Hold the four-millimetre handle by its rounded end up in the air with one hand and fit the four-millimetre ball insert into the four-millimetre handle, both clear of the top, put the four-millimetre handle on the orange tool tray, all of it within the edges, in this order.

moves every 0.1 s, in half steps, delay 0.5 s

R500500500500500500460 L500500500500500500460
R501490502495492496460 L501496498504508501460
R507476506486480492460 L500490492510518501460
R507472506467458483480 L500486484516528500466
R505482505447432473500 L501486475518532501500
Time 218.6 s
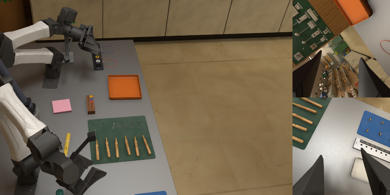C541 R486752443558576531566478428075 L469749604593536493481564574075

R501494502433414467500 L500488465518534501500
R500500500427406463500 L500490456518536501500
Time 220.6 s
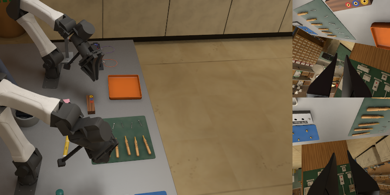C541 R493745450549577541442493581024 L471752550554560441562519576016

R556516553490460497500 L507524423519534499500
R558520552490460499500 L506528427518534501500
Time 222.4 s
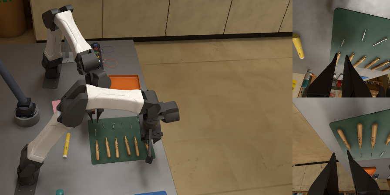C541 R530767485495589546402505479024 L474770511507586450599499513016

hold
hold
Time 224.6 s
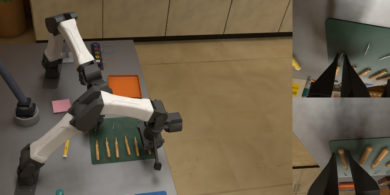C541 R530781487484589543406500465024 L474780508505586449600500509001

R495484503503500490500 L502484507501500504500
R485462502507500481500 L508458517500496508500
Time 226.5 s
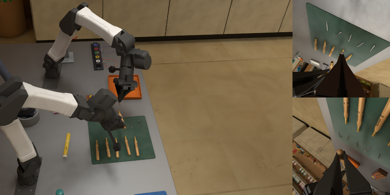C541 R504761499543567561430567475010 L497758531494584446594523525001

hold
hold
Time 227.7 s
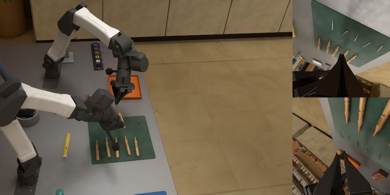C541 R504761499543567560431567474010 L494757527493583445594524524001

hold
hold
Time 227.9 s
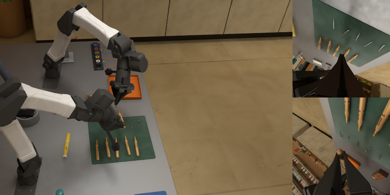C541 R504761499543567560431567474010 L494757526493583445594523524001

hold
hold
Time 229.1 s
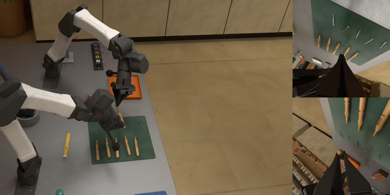C541 R504761499543567560431567474010 L495757524494584446594523524001

hold
hold
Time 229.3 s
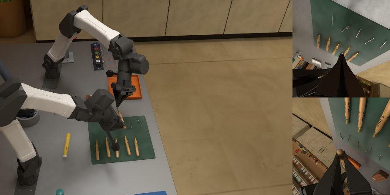C541 R505761498544568559431567475010 L496757523494584446594523524001

hold
hold
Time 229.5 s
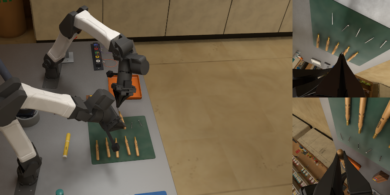C541 R505761498544568559431567475010 L496757522494584446594522525001

L505496491494502500500
L509498498
L509496498496502501500
L507494496496502499500
L505494491
L502494484493502496500
hold
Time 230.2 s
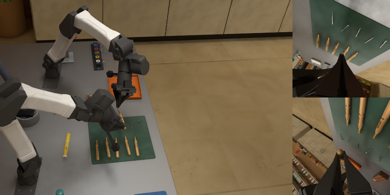C541 R505761498544568559431567475010 L496757523494584445594523524001

hold
L505494489494500498500
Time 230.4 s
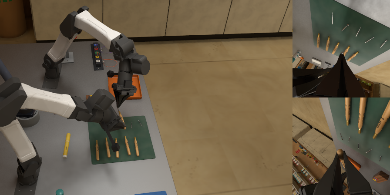C541 R505761498544568559431567475010 L496757523493584446594523524001

hold
hold
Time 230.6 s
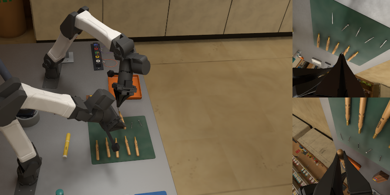C541 R505761498544568559431567475010 L496757523493584446594524524001

hold
hold
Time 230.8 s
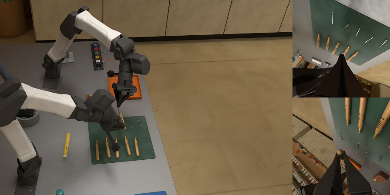C541 R505761498544568559431567475010 L496757523493583445594523524001

L508500492495500496500
L509504496497500497500
L509506496
L505502495496502499500
L503498488
L500494484496500499500
L504494487495500496500
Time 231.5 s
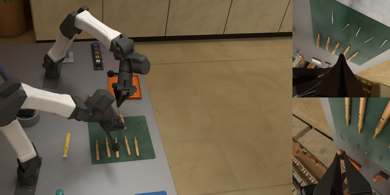C541 R505761498544568559431567475010 L497757523494583445594523524001

L503496488
hold
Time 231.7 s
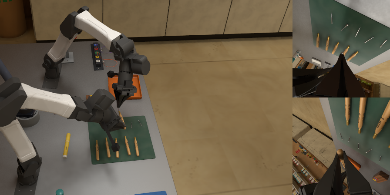C541 R505761498544568559431567475010 L497758523494583445594523524001

hold
hold
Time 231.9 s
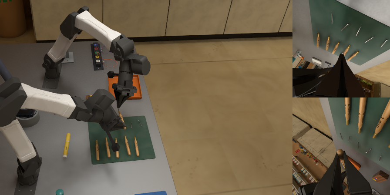C541 R505761498544567559431568475010 L496757522493583445594523524001

hold
hold
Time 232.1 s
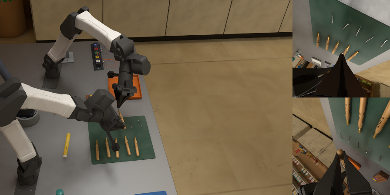C541 R505761498544568559431568475010 L497757522494583445594523524001

R498496508 L507494491493502496500
R497494512506496500500 L511494491491502495500
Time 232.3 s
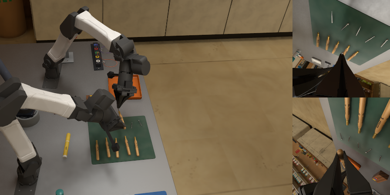C541 R505761498544568559431567475010 L496757522494583444594523524001

R495492519508492500500 L518490480486504492500
R492488527512488501500 L522484465482504489500
R487484538516484502500 L530478452478506483500
R483482545518480503500 L535474443474506482500
R481484545518480503500 L534476445476506483500
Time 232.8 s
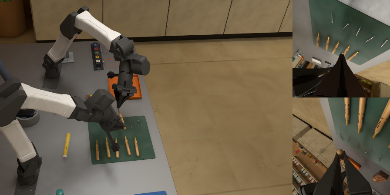C541 R505761498544568559431567475010 L497757522494582444594523523001

hold
hold
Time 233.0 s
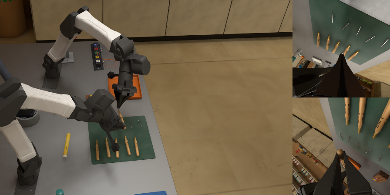C541 R505761499544567559431567475010 L497757521494582443595523523001

hold
R474480557524474505500 L538470432470508479500
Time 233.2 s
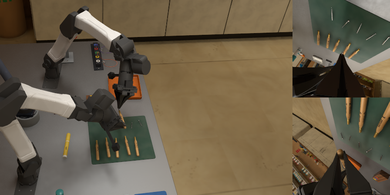C541 R505761499544567560431568475010 L497757520494581442595523522001

R466476569528468506500 L543464412463510477500
R461472580534462505500 L550458402456512473500
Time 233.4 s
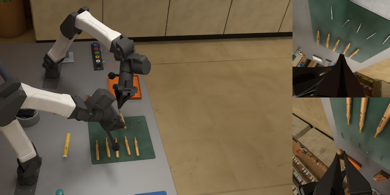C541 R505761499544567560431568475010 L497757520494581442595523522001

R456470590538458506500 L554450395450514469500
R456466591 L556448395449514467500
R458464590 L555446401451514468500
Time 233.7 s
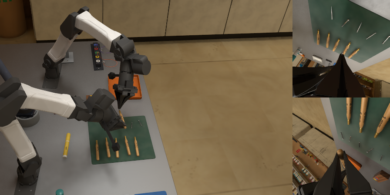C541 R505761499544567560431568475010 L498757519494581442595523522001

R468470576532466505500 L547456415458510472500
R477476560526472503500 L537466434467508478500
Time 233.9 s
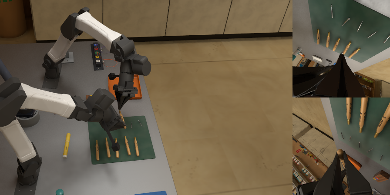C541 R504761499543567560431568475010 L498757518494581442595523522001

R485482546520480502500 L526476453475504485500
R494486529515488500500 L516484471484502491500
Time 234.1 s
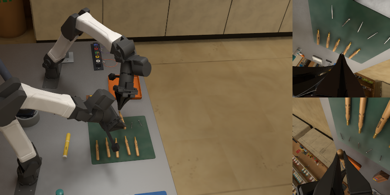C541 R504761499543567560431567475010 L498757518493581442595523522001

R498490514506494500500 L505494489495500496500
R504496501502500499500 L497502503501498502500
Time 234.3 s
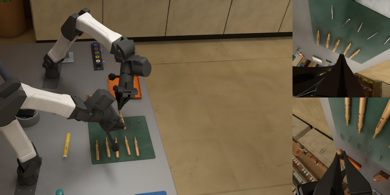C541 R504761499543567560430567475010 L497757518494581442595523522001

R504496499501502498500 L495502505503498503500
hold
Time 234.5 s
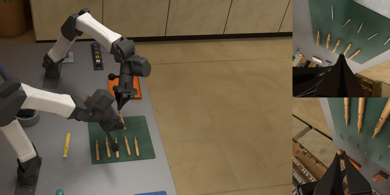C541 R504761498544568559430567475010 L497757519493582443595523522001

R504496501
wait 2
R501496502502498499500 L501500502500498500500
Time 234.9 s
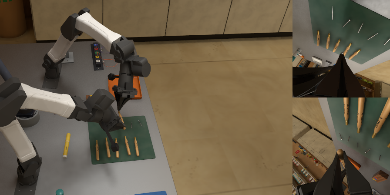C541 R505762498544568558430567475010 L497758519493582444595523523001

R501498504 L506500500498498499515
R500498506504498501500
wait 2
L501498502498498499500
L495490519500494494500
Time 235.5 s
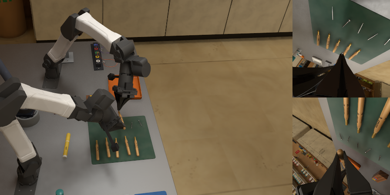C541 R505762498544568559430567475010 L497758519494582443594523523014

R500498506 L486478542499490489540
R496502528501504502500 L477464566498488485540
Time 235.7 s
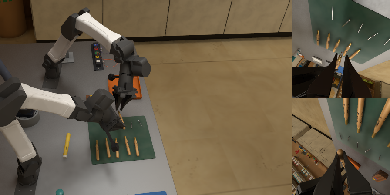C541 R505762498543568559430567475010 L498758519494582443594523523016

R491504554502508507500 L470456583499486483540
R489506584501514513500 L461452595499486483525
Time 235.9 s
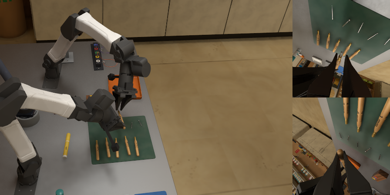C541 R505762498543568559430567475010 L498758520494582443594523524016

R485504604501518517500 L454452597500488485500
R479506619500522521500 L450450598499490487500
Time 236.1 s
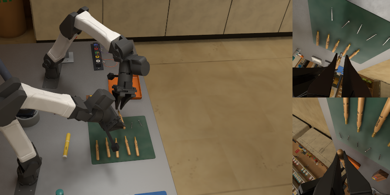C541 R504762499543568559429566475010 L496755524499582443594519526038

R474508623501526525500 L447448599501492490500
R474510623501528527500 L443448600501492490500
